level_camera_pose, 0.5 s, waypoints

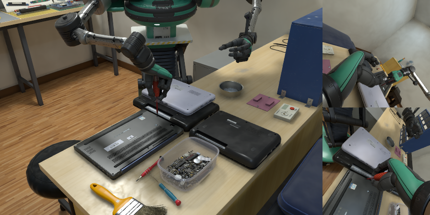R -26 484 883, -3 99 -13, 75 11 65, 9, tips 15 33 124, 24 59 126, 5 56 124, -10 43 56, -22 42 51. L 239 377 1041, -89 2 -46, -46 3 89, 42, tips 15 -18 124, 23 -75 126, 6 -75 125, -10 -40 66, -21 -39 60. Base. Camera 584, -1 51 86, 100 2 0
R493621471497599487575511565009t500500500i500500500m500500500r500500500l500500500 L560594510411502454454503589042t500500500i500500500m500500500r500500500l500500500 B500500500

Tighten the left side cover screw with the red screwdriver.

R493621471508599491480510597001t502517494i499491497m501497499
